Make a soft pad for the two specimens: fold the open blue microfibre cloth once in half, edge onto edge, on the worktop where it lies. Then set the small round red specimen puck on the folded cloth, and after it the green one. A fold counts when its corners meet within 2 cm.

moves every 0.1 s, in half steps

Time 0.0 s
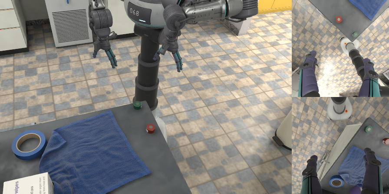C545 R468648445500600500584500446083t500450596i508549597m492549597e452575489 L526633425500600500416500554083t500550596i508451597m492451597e579582438

hold
R500504500 L500504500
R500518500e500518500 L500518500e500518500
R500534500e500536500 L500534500e500536500
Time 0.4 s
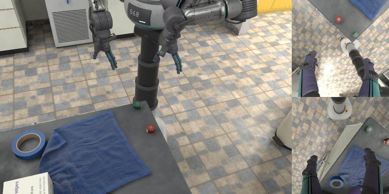C545 R468651445500600500584500446083t500450596i508549597m492549597e452577489 L526636425500600500416500554083t500550596i508451597m492451597e579583438

R500546500e500544500 L500546500e500544500
R500550500e500544497 L500550500e499544499
R501546501e500542497 L501546501e500542500
R501538501e500540500 L500538503e500540500
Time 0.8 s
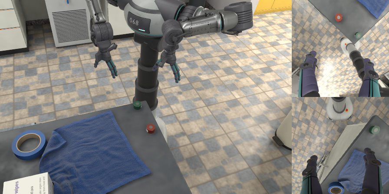C545 R468662445500600500584500446083t500450596i508549597m492549597e452586488 L526646425500600500416500554083t500550596i508451597m492451597e579593438

R499536501e499538501 L499536501e500540500
R499534501e500538503 L500534500e500538500
R500524500e500532506 L500524500e500534503
hold
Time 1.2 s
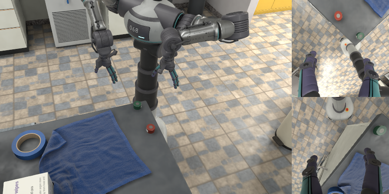C545 R468668445500600500584500446083t500450596i508549597m492549597e452594489 L526652425500600500416500554083t500550596i508451597m492451597e579601438

hold
hold
hold
hold
Re493504499
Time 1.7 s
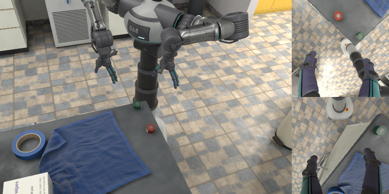C545 R468668445500600500584500446083t500450596i508549597m492549597e452595489 L526652425500600500416500554083t500550596i508451597m492451597e579601438

Re473518500
Re456532501
Re452540500
R500500500e455546499
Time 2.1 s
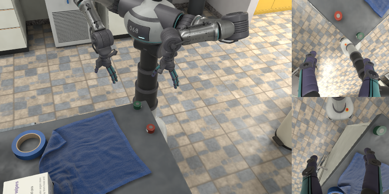C545 R468668445500600500584500446083t500450596i508549597m492549597e444600489 L525652425500600500416500554083t500550596i508451597m492451597e579601438

Re457552499
Re463554499
Rt500502500i500499500m500499500e472552499 L500500500t500498500i500502500m500502500
R500500500500504500500t500505500i500495500m500495500 L500502497t500495500i500505500m500505500
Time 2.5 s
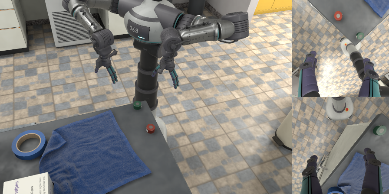C545 R468668445500600500584500446083t500451596i508549597m492549597e436612489 L526652425500600500416500554083t500550596i508451597m492451597e579601438

R500502497497512500500t500508500i500492500m500492500 L500504492497502503500t500492500i500508500m500508500
R502504491494528503500t500510500i500490500m500490500 L496508480495504506500t500490500i500510500m500510500
R505508488492542503500t500510500i500489500m500489500 L493514469493504507500t500489500i500511500m500511500
R506510484490558502500t500508500i500489500m500489500 L491520459491506510500t500492500i500511500m500511500
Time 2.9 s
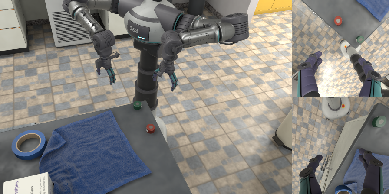C545 R468669444498600496572499430065t500461596i508538597m492538597e437612488 L525654421496600497417499556065t500539596i508462597m492462597e579603437

R505512480487570502500t500507500i500489500m500489500 L489524452489506512500t500493500i500511500m500511500
R506512478486574504500t500505500i500489500m500489500e518498486 L488526448488506513500t500495500i500511500m500511500
R506512478485576502500t500505500i500489500m500489500e518500486 L486526447488508513500t500495500i500511500m500511500
R505512477482578500500t500506500i500490500m500490500e521498486 L487526445488508513500t500494500i500507500m500507500
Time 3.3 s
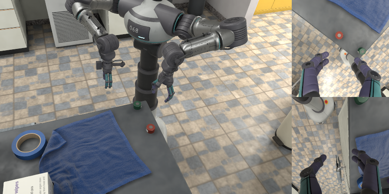C545 R469672439492599489525491404045t500468597i508525597m492525597e441611486 L522660410487599489421496561045t500532596i508475597m492475597e578606435

R505512477480578498500t500508500i500495500m500495500e522496488 L487526445488508513500t500492500i500505500m500505500
R506510478480576495500t500509500i500496500m500496500e522498488 L489526447488508513500t500492500i500504500m500504500
R506508478480576495500e524496489 L486526447485508513500t500496500
R506508478478576494500t500508498i500492498m500492498e525498487 L486526447485508513500t500495500
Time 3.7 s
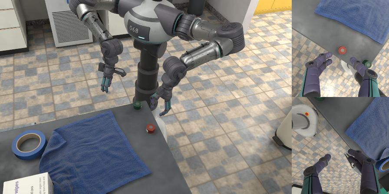C545 R470674434486597481469477408030t500477597i508519597m492519597e446610483 L519666397476595481425494566032t500523596i508480597m492480597e576610432

R506508478476574494500t500502499i500499499m500499499e524498489 L488524448486506512500t500496499i500503499m500503499
R505504480474574490500t500502500i500501500m500501500e522498490 L489524447486506512500t500490497i500508498m500508498
R503502479473574489500e521498492 L487522445486508512500t500499500i500501500m500501500
R505502477471572487500e522500490 L487522445485508513500t500500501i500498500m500498500
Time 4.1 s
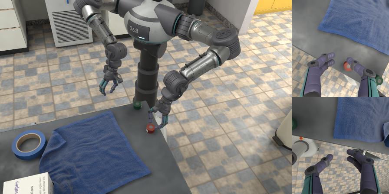C545 R471675429479594472425466444026t500481596i508518597m492518597e451610481 L516671385466590473429494571020t500517595i508485596m492485596e572614429

R507504477470572486500e521506489 L487524445484508512500i500496501m500496501
R507508477468572485500e519514488 L486526444482512511500t500501500
R506516476468570485500e521520486 L484528440481516509500
R504524474467568483500 L483532436476520508500
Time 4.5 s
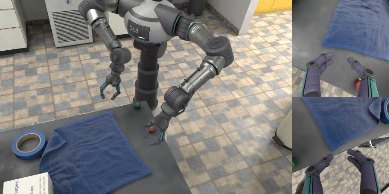C545 R472677423472589464405469498026t500481596i508518597m492518597e456612478 L513676373456583465436498577026t500519596i508482597m492482597e567621425

R507532474464562483500e520536483 L485536436472522507500
R513530477470550486500e482586490 L487532445475522504500
R510524482475540488500 L491524457479518502500
R495516487481532491500 L493518469485512502500
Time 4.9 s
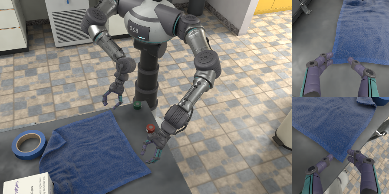C545 R475683418466584457410484540026t500481596i508518597m492518597e454629476 L510683361447574459448511585027t500519596i508482597m492482597e560633423

R495510493488520495500e490582508 L496510480489508501500
R497506497496510499500e496546507 L500504492
R500502500497504500500
hold
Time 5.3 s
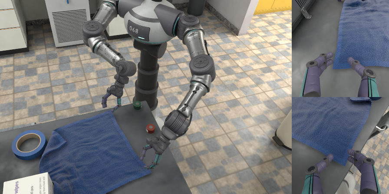C545 R474685417463582457414488550026t500481596i508518597m492518597e453640477 L509685358445572457451515586027t500519596i508482597m492482597e557637423

hold
R501504499500498500500 L499506501501500499500
R501512499 L497514503504500496500
R501524499501498501500 L499524504507500493500
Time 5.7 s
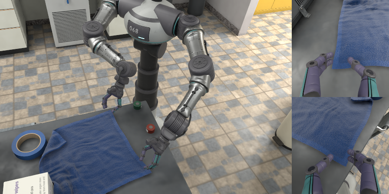C545 R474686417463582456414488550026t500481596i508518597m492518597e454640477 L509686358447573458452514586027t500519596i508482597m492482597e556637423

R501532499 L497532506508498491500
R504528498500498500500 L496528504507498490500
R503518500 L497518503504500493500
R500508500500498500500
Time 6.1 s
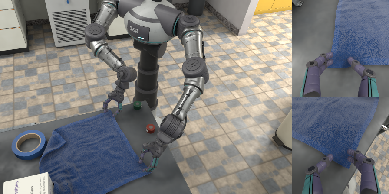C545 R474692417464582456414488549026t500481596i508518597m492518597e455643477 L508692359452579461452513587027t500519596i508482597m492482597e551640423

hold
hold
hold
R501502501 L500502500
R501506501499502499500e502514504 L503506500
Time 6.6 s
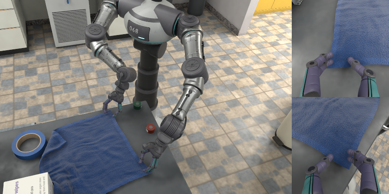C545 R474692416464582456413488548026t500481596i508518597m492518597e455643477 L508692359452579461452513587027t500519596i508482597m492482597e551640423

R500510503 L503508500
R499510501 L500510500501498501500
R500510500 L499510501
R500508500 L499510501
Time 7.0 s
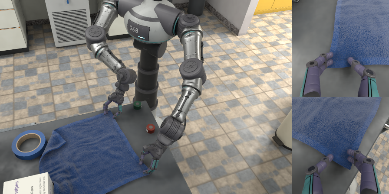C545 R474694417464582456414488549026t500481596i508518597m492518597e456645477 L509694359452579462451512586026t500519596i508482597m492481597e550642424

R500510500 L500510500
R500500500t500499500 L500500500
hold
Lt500501501m500501500
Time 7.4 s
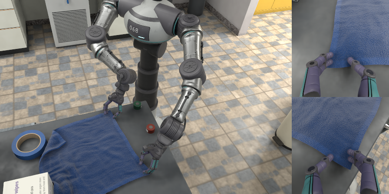C545 R474694417464582456414488549026t500481596i508518597m492519597e456645477 L508695359452579462451512586026t500519596i508482597m492481597e550642424

hold
hold
Rt500499500
Ri500499500 Li500501500m500501500
R501502499500496503500t500503500i500496500m500496500 L499502501497504497500t500496500i500504500m500504500
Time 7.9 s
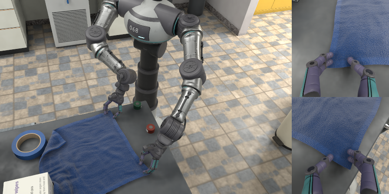C545 R474694417464582456414488549026t500481596i508518597m492518597e456645477 L509695359452579462451512586026t500519596i508482597m492481597e550642424

R504502496503492506500t500504500i500495500m500495500 L496502504495510493500t500495500i500505500m500505500
R505502494505490507500t500504500i500495500 L495504506494512492500t500495500i500505500m500505500
R505504494506488505500t500504500i500495500m500495500 L495504506493512493500t500495500i500506500m500505500
R505504494504490504500t500504500i500495500m500495500 L496504504494508495500t500495500i500506500m500505500
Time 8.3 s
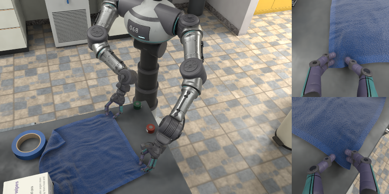C545 R475695416463582455411483542017t500486596i508513597m492516597e457645477 L508695360452579462459518589016t500513596i508487597m492485597e550641423

R505504494t500504501i500495500m500494500 L496504504497504497500t500496500i500506500m500506500
R505504494t500504501i500494500 L496504504t500496501i500506500m500506500
R505504494t500504501i500494500m500493500 L496504504t500496500i500506499m500506499
Rt500505500i500494500m500498499 L496504504t500496500i500506499m500507499
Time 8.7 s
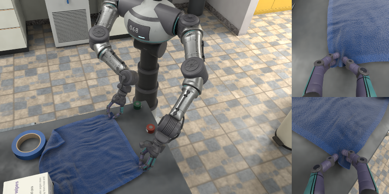C545 R477695415463582455410482541008t500491596i508507597m492515598e459645476 L507695361452579461460520590006t500508596i508494597m492488598e551640423

Rt500505500i500494500 Lt500495500i500506500m500507499
R500504497t500505500i500494500 Lt500495500m500507499
Rt500505500i500494499m500498499 Li500506499m500502499
R499504499t500505500i500495499m500499500 Lt500493499i500507499
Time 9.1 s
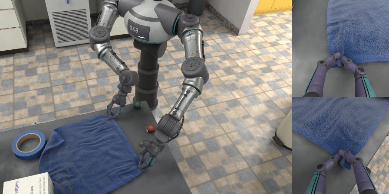C545 R477695415463582455410482540001t500496597i508501598m492516597e460645476 L507695361452579461460520590002t500506597i508496598m492489598e551640423

Rt500506500 Lt500494497i500507497m500506498
Rt500505497i500494497m500496499 L500504500t500488493i500512494m500512496
Rt500512493i500488494m500489497 Lt500482488i500518490m500517493
Rt500517488i500483491m500484495 Lt500481488i500518490m500516493
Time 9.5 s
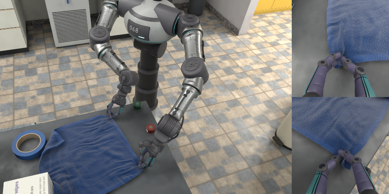C545 R476695414463582455410482540000t500500595i508500597m492514596e460645476 L506695361452579461460520590000t500504596i508496598m492492596e551640423

Ri500483490
Rm500486495
Ri500491494
hold
R501498499 L500500500
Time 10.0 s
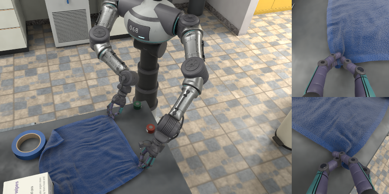C545 R476695414463582455410482540000t500504593i508491593m492513596e460645476 L506695361452579461460520590000t500504596i508496598m492493596e551640423

R501492499 L501492501
R501476499 L501474501
R503452497 L503452503
R504432498501498501500 L506432505501498501500i500517490
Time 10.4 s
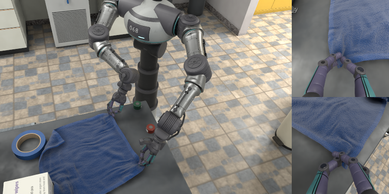C545 R477689414464582455410482540000t500505593i508491593m492513596e459642476 L507689361452579462461520590000t500504596i508497598m492493596e554635423

R507416498501496501500t500510493 L512416508
R508408500501496499500e493456496 L518406510500496500500
R511406502501494499500 L523404513500492500500
R513406506500492500500 L528406517500492500500i500509494e545446516
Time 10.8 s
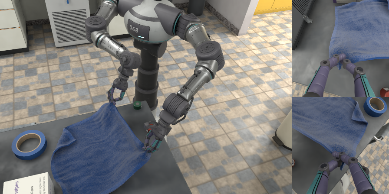C545 R479670414465582455409482537000t500505592i508491593m492512596e457632475 L510670363453579460457519588000t500503596i508504595m492493596e562621424

R516406506499490501500 L531406517500492500500e545458519
R516406506500490500500 L531406517500490500500
R516408506500490500500 L531406517500490500500
R515410508500492500500 L529408516500492500500
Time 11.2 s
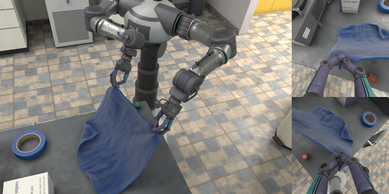C545 R482650415469582452406482530000t500505592i508491593m492512596e457620475 L517650367456579457451519585000t500503596i508504595m492493596e571612429

R516412506500492500500e516456506 L528412514500492500500
R515420508500494500500e517464505 L523418516500494500500
R513428509500496500500e519466506 L521426516500496500500
R515434511 L518434513
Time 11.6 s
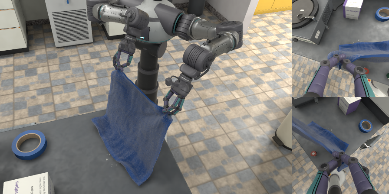C545 R485632417471582451405482526000t500505592i508491593m492512596e461612477 L522632370458579455447519583000t500503596i508504595m492493596e574606433

R515440511 L516440512
R513444512e522456514 L513444512
R513446512e524452519 L513446512
R513450512e525460517 L512450511
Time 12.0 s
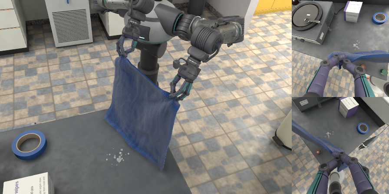C545 R488620419471582451405482526000t500505592i508491593m492512596e466602480 L526619373458579455447519583000t500503596i508504595m492493596e575602435

R510458509e523468516 L510458509
R507470507 L507470507
R504482504 L504482504
L501492501
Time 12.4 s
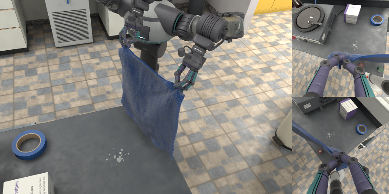C545 R490613421471582451405482526000t500505592i508491593m492512596e470598482 L527613374458579455447519583000t500503596i508504595m492493596e574600436

L500496500
hold
hold
hold
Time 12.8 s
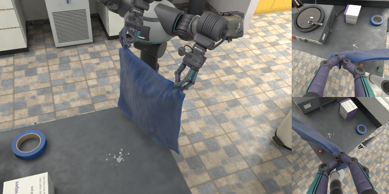C545 R490613421471582451405482526000t500505592i508491593m492512596e470598482 L527612374458579455447519583000t500503596i508504595m492493596e574600436

hold
hold
hold
hold
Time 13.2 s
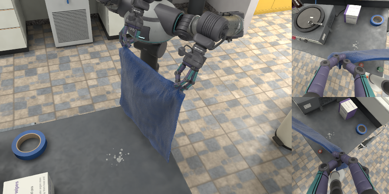C545 R490613420471582451405482526000t500505592i508491593m492512596e470598482 L527612374458579455447519583000t500503596i508504595m492493596e574600436

hold
hold
hold
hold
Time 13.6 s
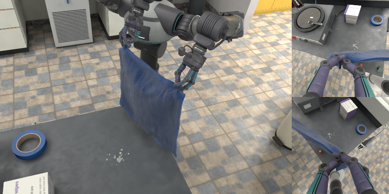C545 R490613420471582451405482526000t500505592i508491593m492512596e470598482 L527612374458579455447519583000t500503596i508504595m492493596e574600436

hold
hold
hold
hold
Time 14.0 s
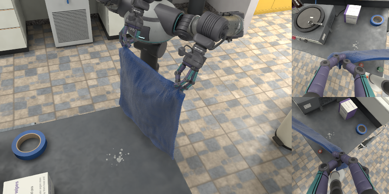C545 R490613420471582451405482526000t500505592i508491593m492512596e470598482 L527612374458579455447519583000t500503596i508504595m492493596e574600436

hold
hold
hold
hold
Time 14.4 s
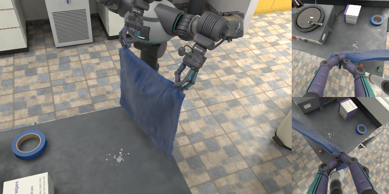C545 R490613420471582451405482526000t500505592i508491593m492512596e470598482 L527612374458579455447519583000t500503596i508504595m492493596e574600436

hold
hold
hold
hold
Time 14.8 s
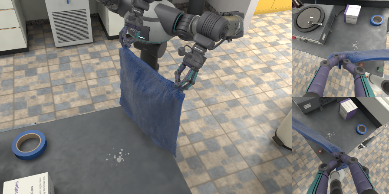C545 R490613420471582451405482526000t500505592i508491593m492512596e470598482 L527612374458579455447519583000t500503596i508504595m492493596e574600436

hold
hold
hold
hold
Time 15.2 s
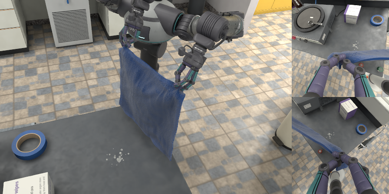C545 R490613420471582451405482526000t500505592i508491593m492512596e470598482 L527612374458579455447519583000t500503596i508504595m492493596e574600436

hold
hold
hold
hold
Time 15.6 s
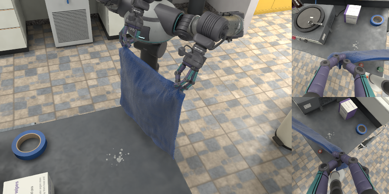C545 R490613420471582451405482526000t500505592i508491593m492512596e470598482 L527612374458579455447519583000t500503596i508504595m492493596e574600436

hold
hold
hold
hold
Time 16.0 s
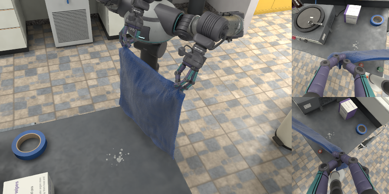C545 R490613420471582451405482526000t500505592i508491593m492512596e470598482 L527612374458579455447519583000t500503596i508504595m492493596e574600436

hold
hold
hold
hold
